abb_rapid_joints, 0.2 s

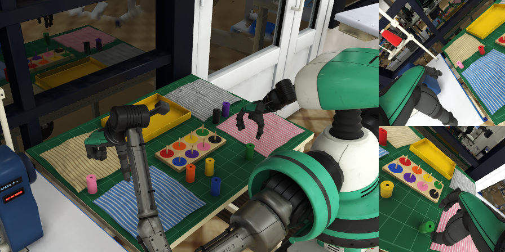R joints 102 63 -91 137 -125 80 -103, 444 -147 918, 0 0 -100, 100 1 0, 57, tips 15 11 125, 24 83 125, 6 83 125, -10 41 66, -21 39 60. L joints 16 76 34 117 81 -98 18, 426 417 1088, 0 0 -100, -100 1 0, 96, tips 15 12 123, 23 -106 124, 6 -106 125, -10 -40 66, -21 -39 60. Torso joints 199. Base. Camera -272 853 1764, 58 -58 -57, -68 -73 4
T_ROB_R: MoveAbsJ [101.5,63.2,-90.9,136.9,-125.2,80.1,-103.5], vmax, fine, tool0;
T_ROB_R: g_MoveTo 57.2;
T_ROB_R: Set_thumb [15.3,10.8,124.6];
T_ROB_R: Set_index [23.8,82.9,125.4];
T_ROB_R: Set_middle [6.0,83.3,125.4];
T_ROB_R: Set_ring [-9.9,40.6,66.0];
T_ROB_R: Set_little [-20.8,39.3,59.6];
T_ROB_L: MoveAbsJ [16.5,75.8,34.4,116.8,80.7,-97.9,18.2], vmax, fine, tool0;
T_ROB_L: g_MoveTo 96.0;
T_ROB_L: Set_thumb [15.1,12.3,123.0];
T_ROB_L: Set_index [23.2,-105.5,124.3];
T_ROB_L: Set_middle [6.1,-106.2,125.3];
T_ROB_L: Set_ring [-9.9,-39.8,65.9];
T_ROB_L: Set_little [-21.4,-38.8,59.7];
Set_torso [198.6];
Set_base [0.0,0.0,0.0];

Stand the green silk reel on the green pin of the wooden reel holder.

T_ROB_R: MoveAbsJ [99.4,64.4,-92.5,137.7,-128.5,78.7,-102.8], vmax, fine, tool0;
T_ROB_R: g_MoveTo 57.6;
T_ROB_R: Set_thumb [15.3,10.6,124.6];
T_ROB_R: Set_index [23.8,83.0,125.4];
T_ROB_R: Set_middle [6.0,83.4,125.4];
T_ROB_R: Set_ring [-10.4,39.9,65.8];
T_ROB_R: Set_little [-20.5,39.3,59.7];
T_ROB_L: Set_thumb [15.0,12.0,123.1];
T_ROB_L: Set_index [23.1,-105.7,124.2];
T_ROB_L: Set_middle [6.2,-106.2,125.3];
T_ROB_L: Set_ring [-9.9,-39.8,65.6];
T_ROB_L: Set_little [-20.8,-38.7,59.6];
Set_base [0.0,0.1,0.0];
